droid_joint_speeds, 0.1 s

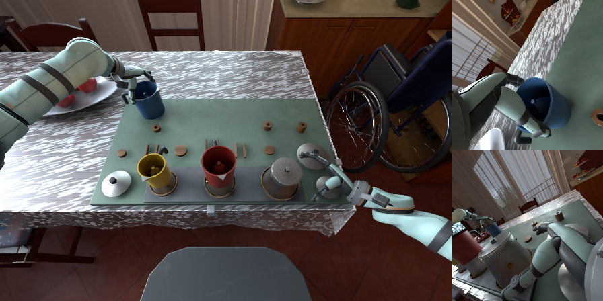R joints -3 68 -28 113 -9 26 123, 369 -217 831, -1 97 -23, 100 1 0, 81, tips 13 -27 94, 18 105 94, 4 106 95. L joints 64 54 -48 70 90 -63 17, 660 278 868, -1 1 -100, -91 42 1, 81, tips 13 13 102, 18 -92 102, 4 -91 103. Torso joints 212. Head 0 49. Camera 152 -1 1319, 52 0 -85, 0 -100 0

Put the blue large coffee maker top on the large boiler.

[0.16, -0.21, -0.22, 0.12, 0.00, -0.36, 0.02, 0.00, 0.000, 0.000, 0.000, 0.000, 0.000, 0.000, 0.000, 0.000, 0.000, 0.16, 0.20, 0.05, 0.30, 0.13, -0.28, 0.36, 0.04, 0.002, -0.012, 0.001, -0.002, 0.015, 0.000, 0.000, 0.010, 0.001, 0.001, 0.00, 0.00]
